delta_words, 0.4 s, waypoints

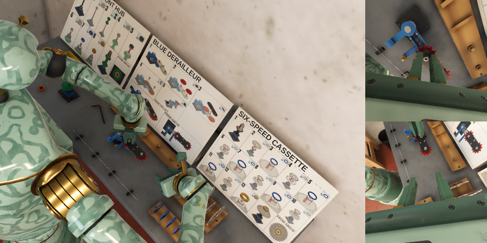R 106 1144 621, -37 71 60, 85 -1 52, 38. L -18 1242 805, 0 100 1, 100 0 -6, 15. Base. Camera 1314, 12 80 59, 99 -14 0

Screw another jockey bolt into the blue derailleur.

R right 0 L left 1 ccw 56
